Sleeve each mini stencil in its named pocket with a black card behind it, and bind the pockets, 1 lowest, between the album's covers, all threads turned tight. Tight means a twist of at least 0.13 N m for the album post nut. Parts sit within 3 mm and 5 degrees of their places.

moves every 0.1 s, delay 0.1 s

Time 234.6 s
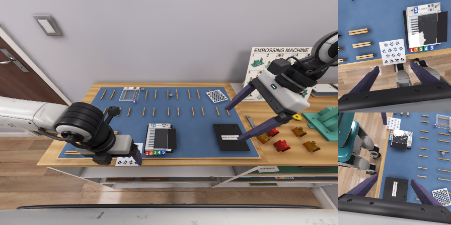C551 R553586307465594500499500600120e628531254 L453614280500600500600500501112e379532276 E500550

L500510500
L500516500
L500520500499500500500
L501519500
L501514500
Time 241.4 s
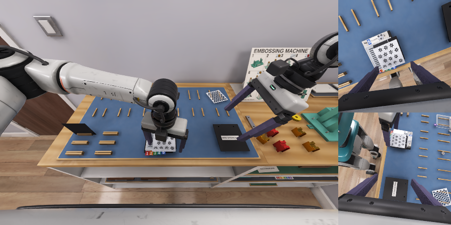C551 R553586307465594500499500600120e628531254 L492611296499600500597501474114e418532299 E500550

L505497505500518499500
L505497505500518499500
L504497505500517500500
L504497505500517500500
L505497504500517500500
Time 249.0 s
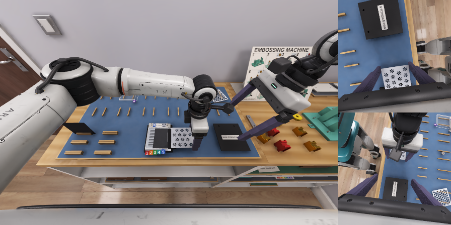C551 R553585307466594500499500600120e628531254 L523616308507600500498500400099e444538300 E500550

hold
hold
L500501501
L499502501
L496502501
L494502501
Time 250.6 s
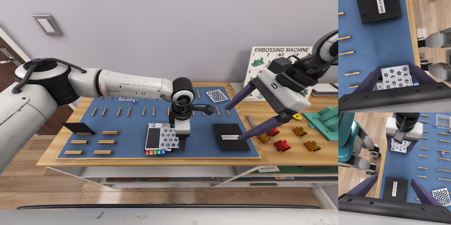C551 R553585307465594500499500600120e628531254 L508618309507600500498500400099e430539301 E500550

L489501501
L493501500
L496500500
hold
hold
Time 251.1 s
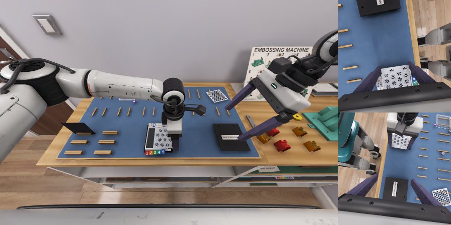C550 R553585307465594500499500600120e628531254 L503619309507600500498500400099e424539300 E500550

hold
L501500500500500500513
hold
L500500500
hold
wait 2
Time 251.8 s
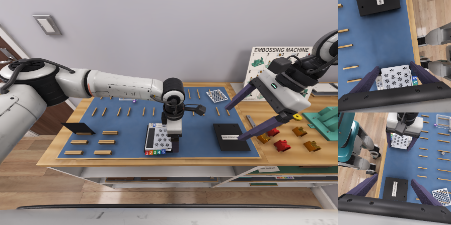C551 R553585307465594500499500600120e628531254 L503619309507600500498500400112e425539300 E500550

L500499500
L501497500500500501500
L504496500500500502500
L509495500500500504500
L511497500500500505500
L512500499500499504500
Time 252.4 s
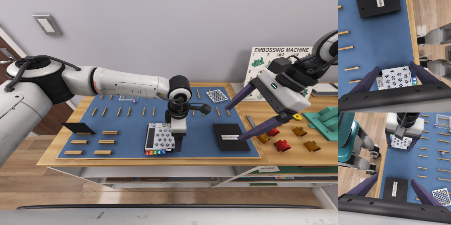C551 R553585307466594500499500600120e628531254 L506617309503600500498500400112e429538300 E500550

L508502499500499502460
L503503500500500501460
L497503501500500500460
L493502500
L490501500500500500463
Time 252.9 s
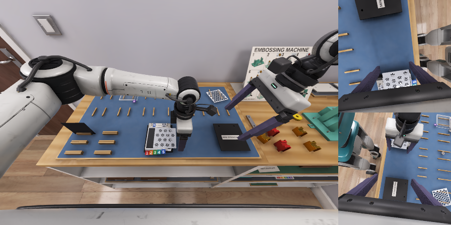C551 R553585307465594500499500600120e628531254 L507618309500600500499500400094e434538301 E500550

L489501501
L489500500
L489500500
L490500500
L490500501
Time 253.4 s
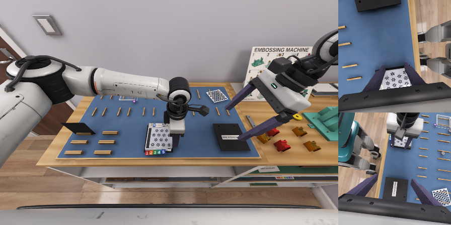C551 R553585307465594500499500600120e628531254 L501618309500600500499500400068e429537301 E500550

L492500501
L495500500
hold
L499500500
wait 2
L501498500
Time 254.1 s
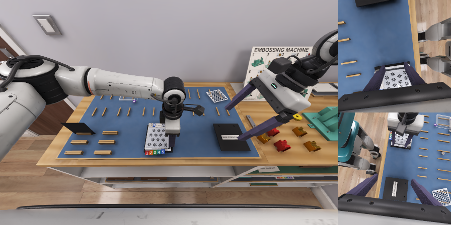C551 R553585307465594500499500600120e628531254 L498618309500600500499500400068e425537300 E500550

L501495500
L500489500
L497484500
L488481500
L477481500500500500540e479486496
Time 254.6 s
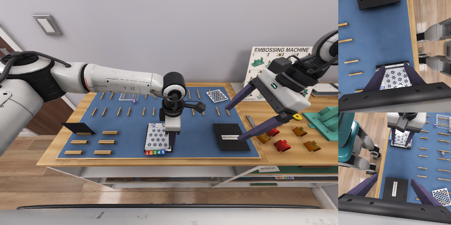C551 R553585307465594500499500600120e628531254 L498614309500600500499500400068e424535300 E500550

L469485501500500500540e471486493
L467489501500500500540e468491491
L473493500500500500540
L483494501500500500540
L491498500499500501524
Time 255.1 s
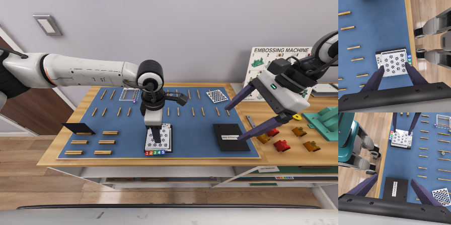C551 R553586307465594500499500600120e629531254 L483607309500600501499501400086e410530296 E500550

hold
hold
hold
L500500500
hold
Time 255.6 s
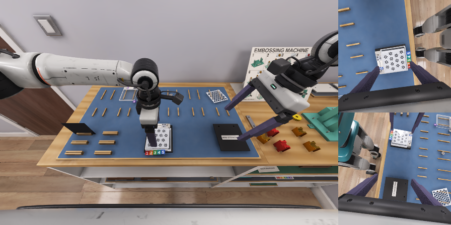C551 R553586307465594500499500600120e628531254 L481606309500600500499500400110e408530295 E500550

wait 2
R495502506500502500460 L497500505501498500515
R490504514500504500460 L494500512502494500500
R483507525500507500460 L489500521504490499500
R476509534501509501500e485496529 L485500527505486499500
R472511540502511501460e481495532 L482500531505483499500
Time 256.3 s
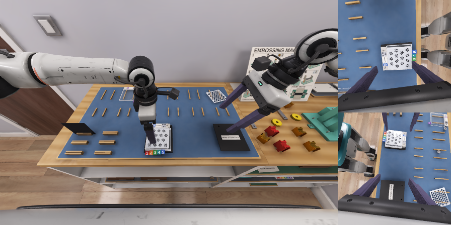C550 R547588315465594502507500600091e625531260 L477606316500600504511504401125e406530295 E500550

R471511542502512501460 L482501533506483499500
R471511542502512502460 L482501533506483499500
R471511542502512502500 L481500533506483498500
R471511543502512502500 L481500533506483497500
R470511543503512503500 L481500533506482497500
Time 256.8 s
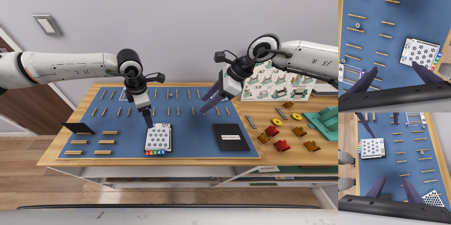C551 R533593336465593511526499596062e612530278 L468606332500599513539512409125e400530292 E500550

R471511543503512503500 L482500533506482497500
R472511542502512503500 L482499533506483497500
R471510542502512503500e464503524 L482499534507483496500
R470511543502512503500 L481500534507483496500e495500497
R471510543503512503500 L481500533506484495500
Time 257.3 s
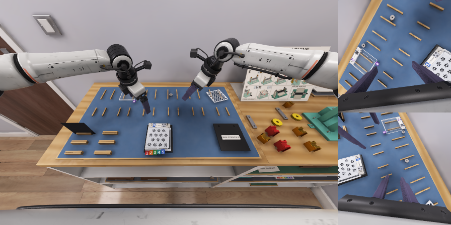C551 R515600361464591522549498587040e595533292 L457606352500597526571518432125e397532290 E500550

R472511543503512503500 L482499533506484495500
R472511542502512504500 L482500533506483495500
R473511540502511504500 L482499533506483494500
R478512533502509503500 L482499533507484494500
R484512524502506502500 L482499533507484494500
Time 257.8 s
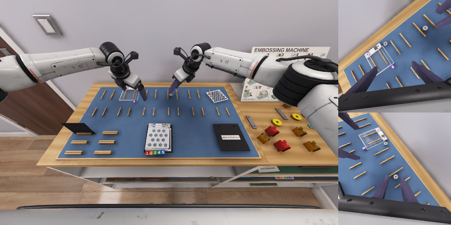C551 R499606383464588531566500575040e570539301 L446606370500593536590516460125e397534290 E500550

R492511513502504501500 L482499533506484493500
R498508505501502501500 L482499533506485493500
L482500532506485493500
R500501500 L483501531506485493500
L486503525505488494500
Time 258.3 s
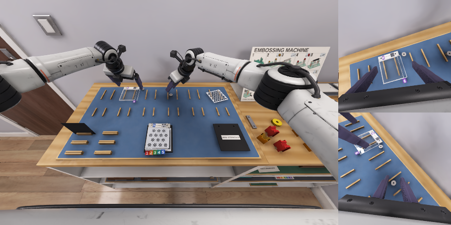C551 R496611388464587534569501572040e561543302 L435606388499589546599506490125e400538292 E500550

L490507518504492496500
L495507510503496498500
L499506504
L500504501501499500500
hold
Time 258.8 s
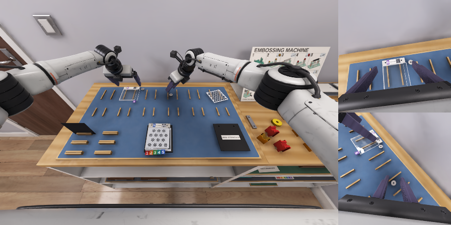C551 R496611388464587534569501572040e561543302 L432609395499587550600500501125e403541293 E500550

L500500500500500500500
hold
L500500500
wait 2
R500504500 L499503500502500500500
R500509500 L499507500504500500500
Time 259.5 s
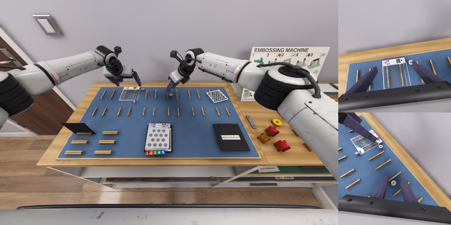C551 R496611388464587534569501572040e561543302 L432609395499587550600500501125e403541293 E500550

R500515500 L499513499507500500500
R500518500 L499517499508500500500
R500517500501500499500 L499518499507500500500
R500513500 L500516500505500499500
R500508500500500500500 L500514499
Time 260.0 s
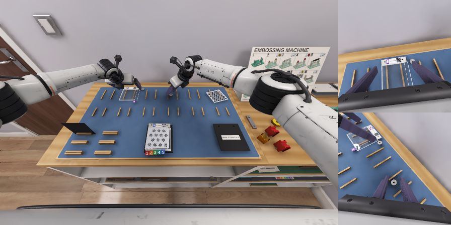C551 R496618388464587535569500572040e560547302 L431616395499580560600500502125e398545290 E500550

R500504500500500500470 L500510500
R500502500 L500507500
L500504500e502498502
hold
hold
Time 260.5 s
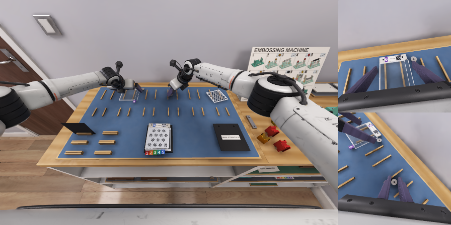C551 R496621388464587535569500572021e559548301 L431621395499579561600500501125e398547290 E500550

hold
L500500500500500500483
hold
hold
hold
hold
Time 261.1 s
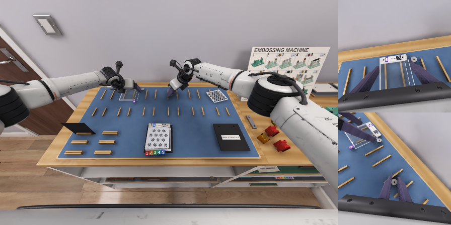C551 R496621388464587535569500572021e559548301 L431621395499579561600500501111e398547290 E500550

hold
L500500500500500500496
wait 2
R500497500 L500497500
R501494499 L501494499
R503489496 L503489493
R506486490 L507486486
R512487479 L512486475
R519492469 L517489465
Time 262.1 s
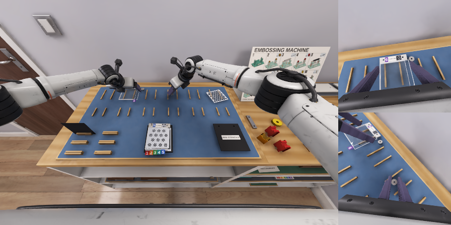C551 R497617386464587535570499572021e564545301 L432618393499579561600500502111e395545288 E500550

R523497462 L520491459
R524499459 L522492457
R525500457 L522493456
R525500457 L522493455e492495494
R525501457 L522494455e496495497
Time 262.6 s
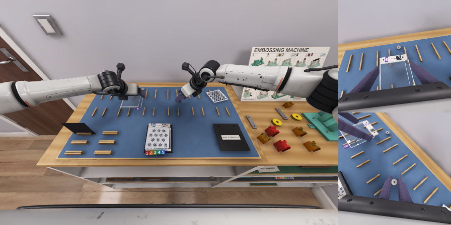C551 R510614365464586536570499572021e590539295 L444612370499579562600500501111e387542283 E500550

R526501458 L522494456e498496499
R526502458 L522495456
R524502460e531496474 L522496455
R520505467e523497478 L523497455
R515510476 L523498456
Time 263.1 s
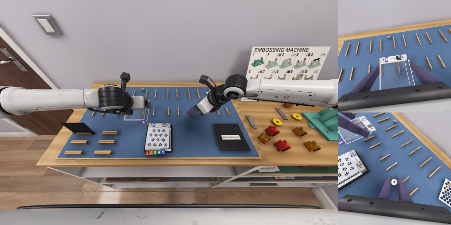C551 R524614343464586536570499572021e610536281 L456608345500579562600499501111e386541282 E500550

R508514486 L521499458499501500500
R503513494 L519498462
R501510499 L514499472
R500505501 L509500483
L505500491
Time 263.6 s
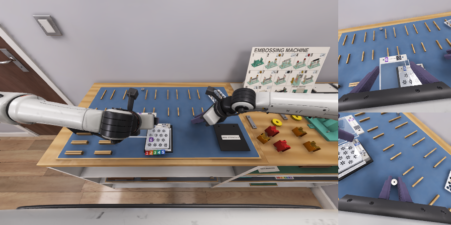C550 R528621335464587535569500572021e614539277 L467607324500579561600499501111e393544287 E500550

L502500496
R500500500
L500500500
L500500500
hold
hold
R500500500500500500516
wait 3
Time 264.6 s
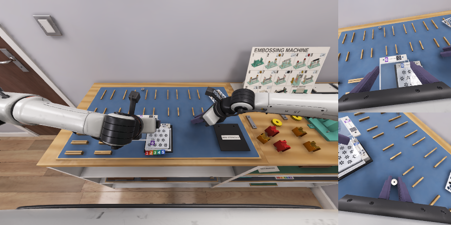C551 R528621336464587535569500572021e614539277 L469607322500579561600499501111e394545288 E500550

hold
hold
R500499500 L502500499
R500496500 L506501498
R500489500 L512502496e514501508
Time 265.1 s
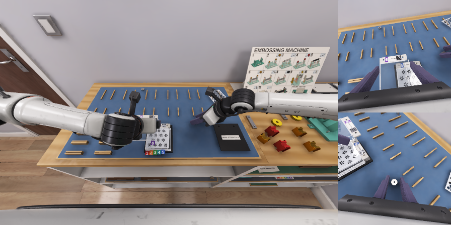C551 R528621336464587535569500572037e614539277 L469607321500579561600499500111e395545288 E500550

R500480500498500498500 L519503494e524502512
R500474500496500496540 L524504492
R500471500493500493540 L525505491
R500473501492500493540 L521505493
R499481500494500494540 L515505495
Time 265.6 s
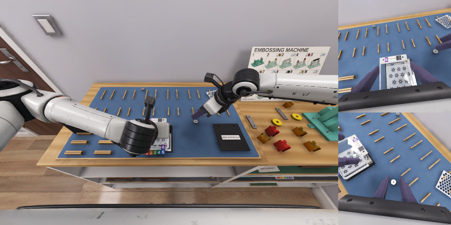C551 R528609336470590530569499572037e612532279 L479609318500579561600500501111e407547294 E500550

R500490500496500496540e490488508 L509506497
R500496500498500498540 L504504498
R500499500500500499538 L501502499
R500500500500500500500 L500502500
R500500500
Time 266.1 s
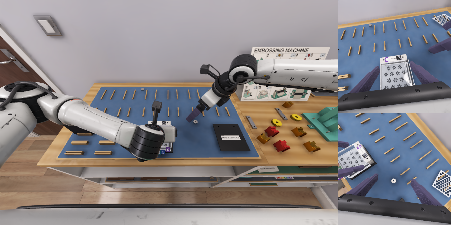C551 R528604336476594524569500572120e608527282 L484612317500579561600499501111e412550296 E500550

hold
hold
L500501500
L500502500
L500505500
L500507500
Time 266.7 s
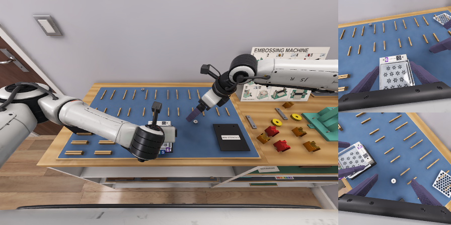C551 R528604336475594524569500572120e608528282 L484612317500579561600499501111e412550296 E500550

L500508500
L500508500
L500505500
L500503500
hold
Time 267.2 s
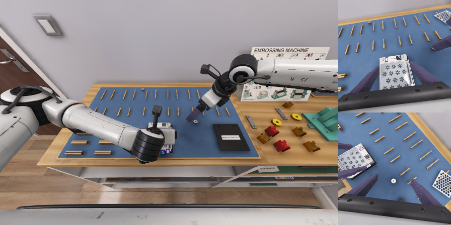C551 R528604336475594524569500572120e608528282 L484616317500579561600499501111e412552295 E500550

hold
L500501500500500500500
hold
hold
L500501500500500500513
hold
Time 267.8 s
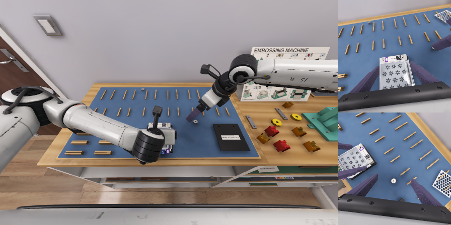C550 R528604336475594524569500572120e608528282 L484616317500579561600500501111e413552295 E500550

hold
hold
L500498500
L500495500
L497490500
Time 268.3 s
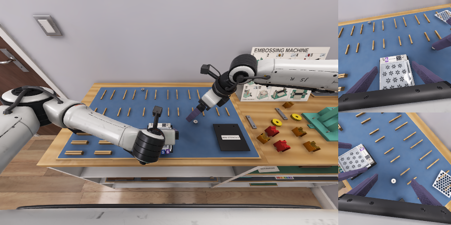C551 R528604336475594524569500572120e608528282 L484616317500579561600500501124e413552295 E500550

L492484500499500500500
L482482501496500500488
L470483501493500500500e463480488
L460485501492500500500e453479480
L455487500491500500500e449482472
